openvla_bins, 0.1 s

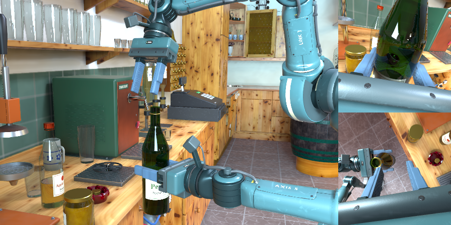R -57 -57 785, -21 96 -16, -84 -10 53, 46. L -45 128 782, -78 -11 62, 63 -13 76, 62. Camera 409, 1 -99 -16

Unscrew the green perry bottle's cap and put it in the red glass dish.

136 128 122 126 133 130 107 128 128 128 128 128 128 122
